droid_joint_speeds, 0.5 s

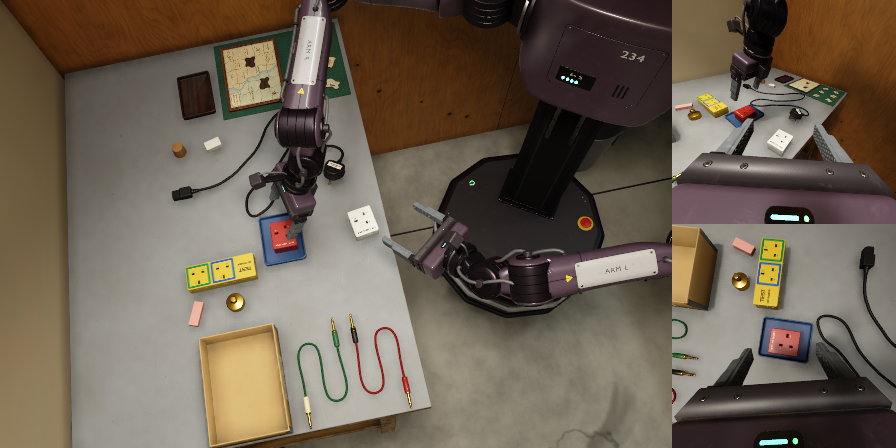R joints 80 80 -93 99 -65 -23 -33, 486 -489 924, 29 -25 -92, -67 -75 0, 90. L joints 59 10 -79 73 -38 28 -139, 433 -236 984, -28 -92 -28, -96 29 0, 85. Torso joints 766. Camera 893 -76 2147, -32 -23 -92, -42 91 -8

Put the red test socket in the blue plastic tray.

[0.02, 0.04, 0.02, 0.05, -0.02, 0.01, -0.05, 0.18, 0.00, 0.00, 0.00, 0.00, 0.00, 0.00, 0.00, 0.22, 0.000]
